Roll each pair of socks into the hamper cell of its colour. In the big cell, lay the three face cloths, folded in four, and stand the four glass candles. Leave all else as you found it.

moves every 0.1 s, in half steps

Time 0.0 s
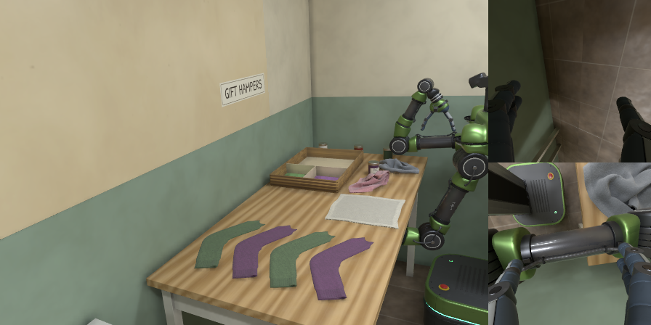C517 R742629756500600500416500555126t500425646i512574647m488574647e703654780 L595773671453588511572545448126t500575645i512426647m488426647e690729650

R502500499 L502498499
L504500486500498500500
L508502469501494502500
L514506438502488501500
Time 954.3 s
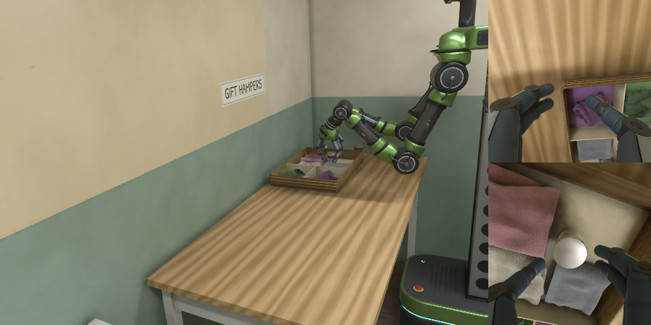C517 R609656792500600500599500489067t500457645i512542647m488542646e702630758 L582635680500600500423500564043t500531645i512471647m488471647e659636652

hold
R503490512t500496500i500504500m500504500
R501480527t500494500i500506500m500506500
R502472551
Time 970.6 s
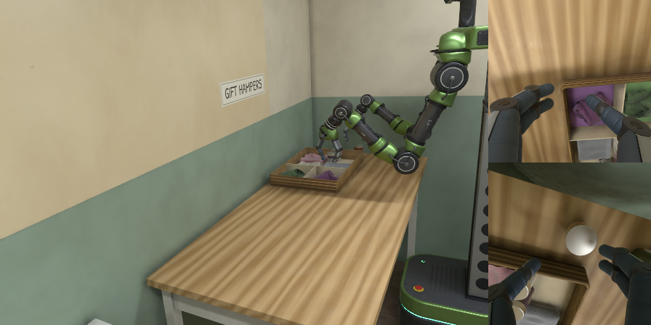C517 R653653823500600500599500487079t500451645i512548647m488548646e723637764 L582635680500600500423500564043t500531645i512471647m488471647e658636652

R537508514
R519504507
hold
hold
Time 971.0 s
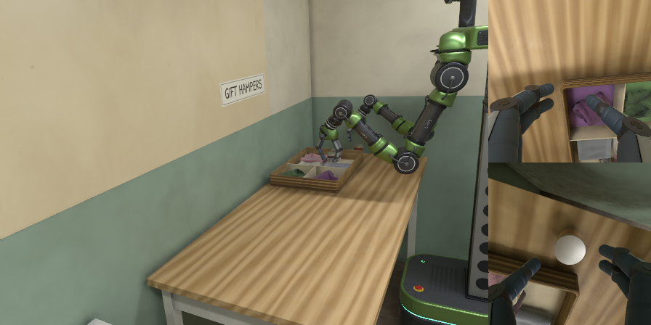C517 R657655825500600500599500489079t500451645i512548647m488548646e725637764 L582635680500600500423500564043t500531645i512471647m488471647e658636652

hold
hold
R502506499500498500500
R502516499500496500500
R504530499500494500500
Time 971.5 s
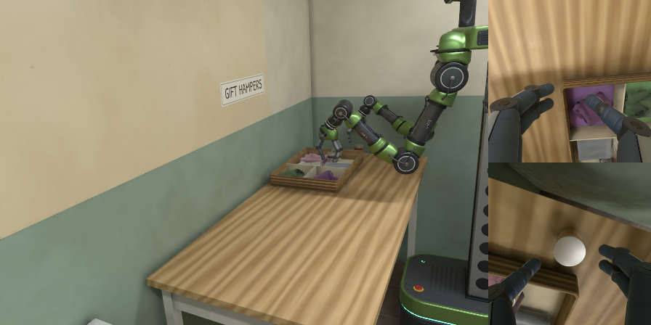C517 R657656825500600500599500490079t500451645i512548647m488548646e725638764 L582635680500600500423500564043t500531645i512471647m488471647e658636652

R504540499500494500500
R504546499
R502548499
R502542499500498500500
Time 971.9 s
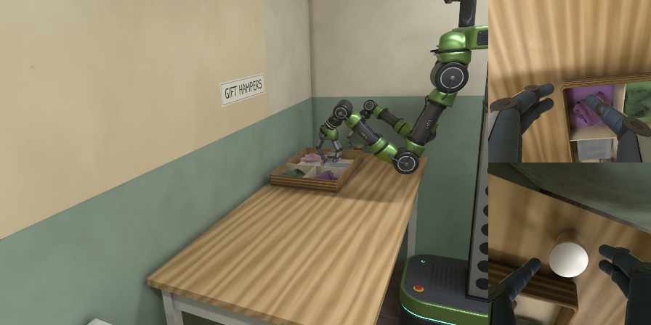C517 R657664825500600500600500492080t500451645i512548647m488548646e727638762 L582635680500600500423500564043t500531645i512471647m488471647e658636652

R501534498
R501520498
hold
hold
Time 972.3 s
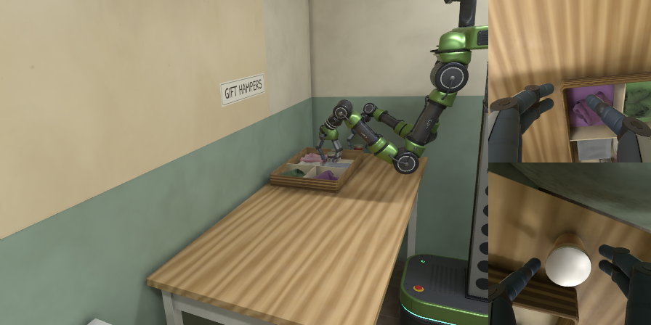C517 R657667825500600500600500493080t500451645i512548647m488548646e728639761 L582635680500600500423500564043t500531645i512471647m488471647e658636652

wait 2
Rt500510500i500492500m500491500
Rt500513500i500488500m500488500
Rt500513500i500488500m500488500
Rt500512500i500488500m500488500
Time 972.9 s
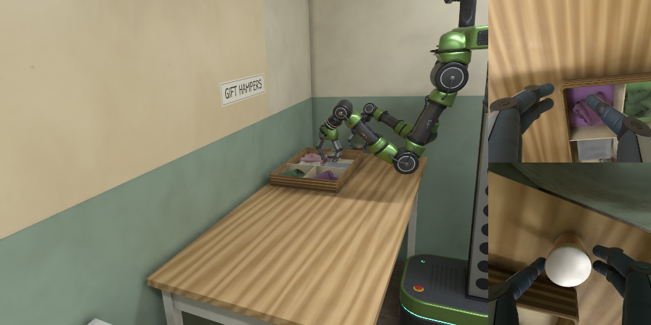C517 R657667825500600500600500493058t500462645i512538647m488538646e728639761 L582635680500600500423500564043t500531645i512471647m488471647e658636652

Rt500512500i500488500m500488500
Rt500498500i500488500m500488500
Rt500504499i500497499m500498499
Rt500514496i500492497m500494498
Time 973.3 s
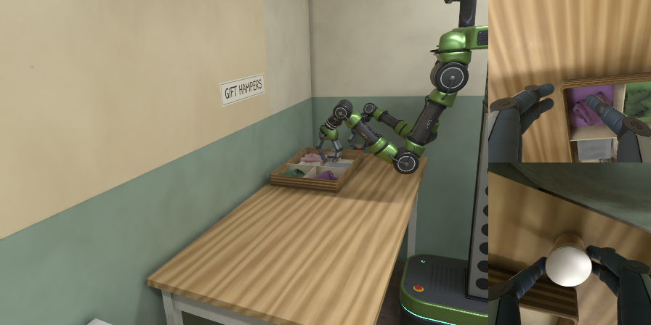C517 R657667825500600500600500493048t500464645i512530647m488529647e728639761 L582635680500600500423500564043t500531645i512471647m488471647e658636652

Rt500525493i500488496m500490497
Ri500486497m500487497
R502498499t500522494i500482496m500484496
Rm500483496
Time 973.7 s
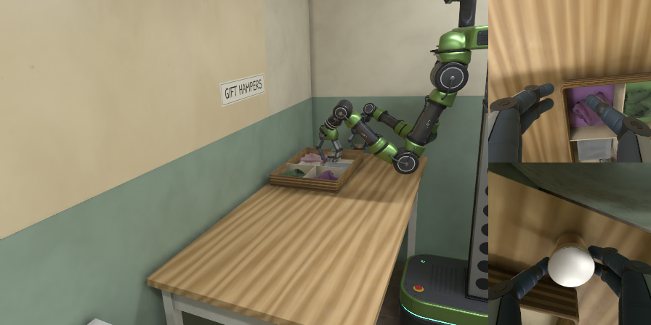C517 R657667825500600500600500493046t500469644i512532647m488531646e728639761 L582635680500600500423500564043t500531645i512471647m488471647e658636652

hold
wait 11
R502484499
R502470499
R499446498
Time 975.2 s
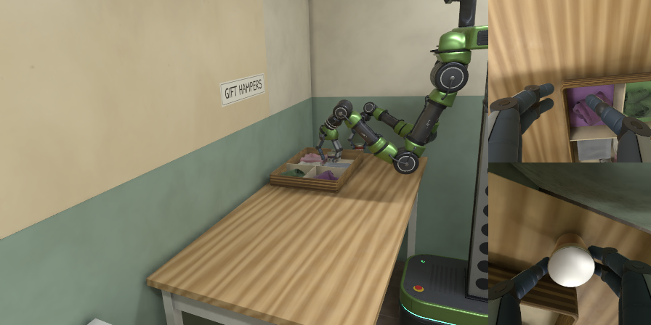C517 R657665825500600500600500493046t500469644i512532647m488531646e727639762 L582635680500600500423500564043t500531645i512471647m488471647e658636652

R498430494
R495418489
R491416484500498500500
R482420474500496500500
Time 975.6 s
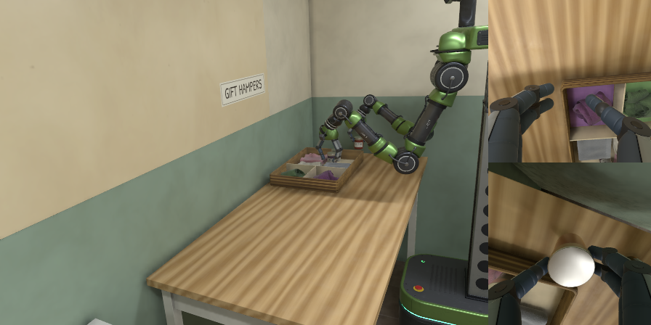C517 R656653824500600500600500493046t500469644i512532647m488531646e725637764 L582635680500600500423500564043t500531645i512471647m488471647e658636652

R475430463500496500500
R466444451500494500500
R459458441
R455470436500494500500
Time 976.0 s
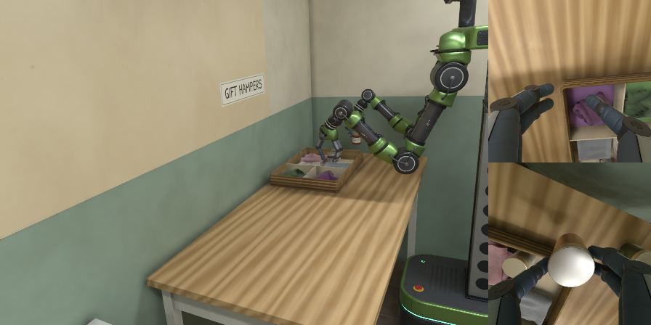C517 R651645816500600500600500496046t500469644i512532647m488531646e720636765 L582635680500600500423500564043t500531645i512471647m488471647e658636652

R452480432
R452492432500496500500
R452502432
R452512432501496502500
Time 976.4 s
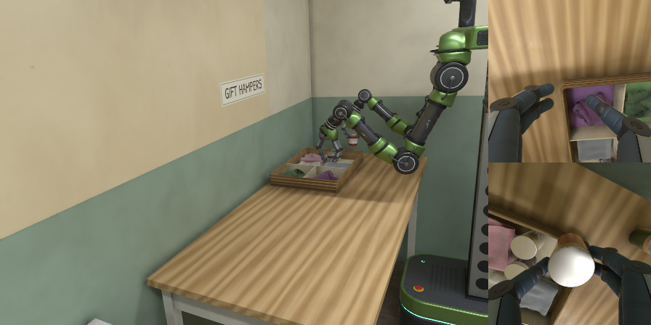C517 R642644806501600500600499498046t500469644i512532647m488531646e717636762 L582635680500600500423500564043t500531645i512471647m488471647e658636652

R453520434
R459534443
R468546453498498501500
R481550470
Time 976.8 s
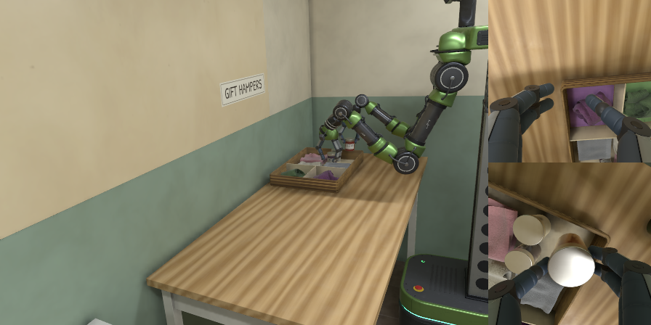C517 R636650797500600500600500499046t500469644i512532647m488531646e717637758 L582635680500600500423500564043t500531645i512471647m488471647e658636652

R491544484
R498528492
R501514498
hold
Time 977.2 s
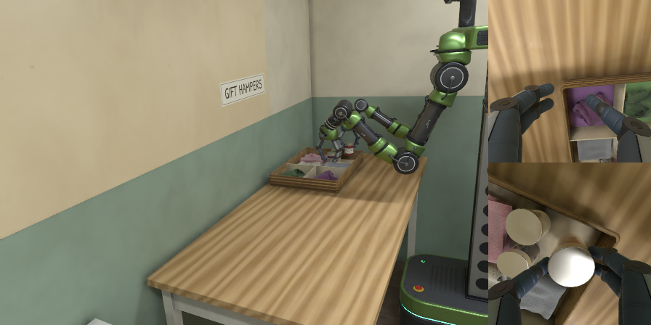C517 R635655796500600500600500500046t500469644i512532647m488531646e719638756 L582635680500600500423500564043t500531645i512471647m488471647e658636652

hold
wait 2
R502500499
R502506499
R502512499
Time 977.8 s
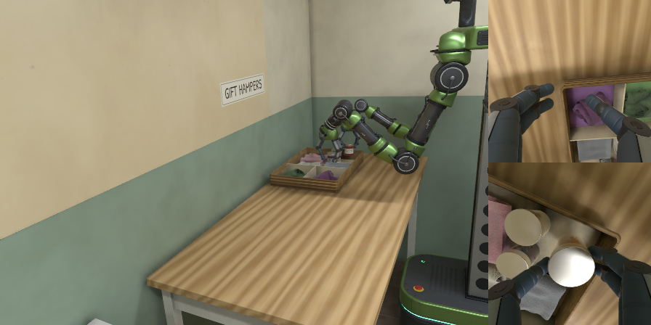C517 R635655796500600500600500500046t500469644i512532647m488531646e719638756 L582635680500600500423500564043t500531645i512471647m488471647e658636652

R502520499
R502524499t500520495i500481495
R502528499
R502528499
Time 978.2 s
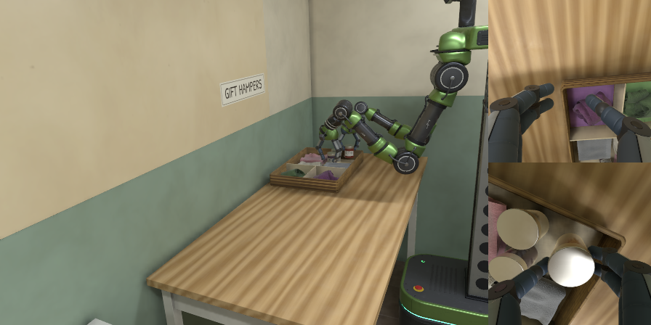C517 R635659796500600499600500500046t500469645i512532646m488531646e720638755 L582635680500600500423500564043t500531645i512471647m488471647e658636652

R501526498
R501524498
R501520498
R502516499
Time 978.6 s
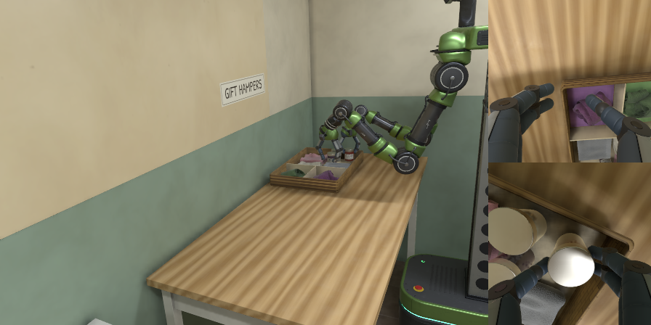C517 R635664796500600499600500500046t500469645i512532646m488531646e722639754 L582635680500600500423500564043t500531645i512471647m488471647e658636652

R502512499
R502508499
R502504499
R502502499
